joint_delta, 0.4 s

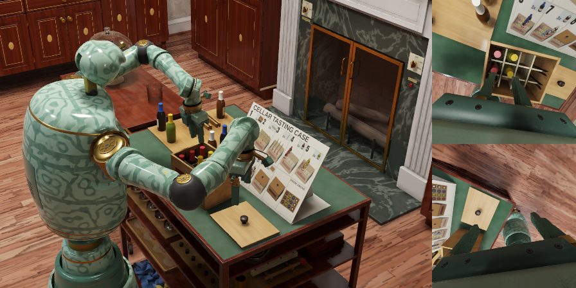R joints 123 75 -103 113 -121 120 -137, 420 -383 1039, 0 1 -100, -72 -70 0, 110. L joints 114 19 -101 104 124 -97 127, 463 42 992, 13 3 -99, 23 -97 0, 36. Torso joints 290. Base. Camera -286 -1653 2072, 38 77 -51, 90 -44 0

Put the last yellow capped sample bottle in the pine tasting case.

R498500500500500498502500 L493671501574491474418500 T501 B500500500
